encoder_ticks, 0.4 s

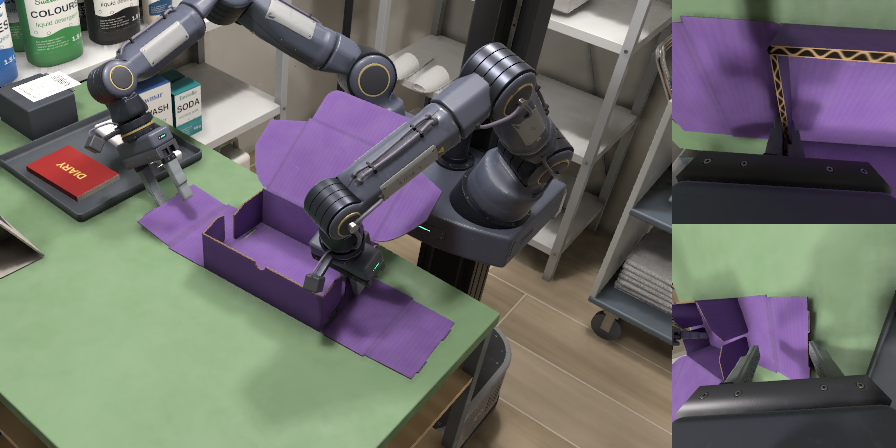R joints 36 48 40 65 -14 79 -6, 561 -259 45, -3 58 -81, 7 -81 -58, 70. L joints -19 50 -11 71 -6 85 19, 494 112 19, -36 0 -93, 5 -100 -2, 4. Torso joints 461. Base. Camera 1268 599 881, -64 -44 -63, -62 78 8
2455,2595,2505,2786,1890,2944,1976,70,1836,2619,1925,2853,1976,3010,2261,4,461,0,0,2048

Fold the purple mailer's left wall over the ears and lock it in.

2426,2576,2484,2801,1865,2935,2004,66,1842,2629,1929,2852,1989,3007,2264,1,460,0,0,2048
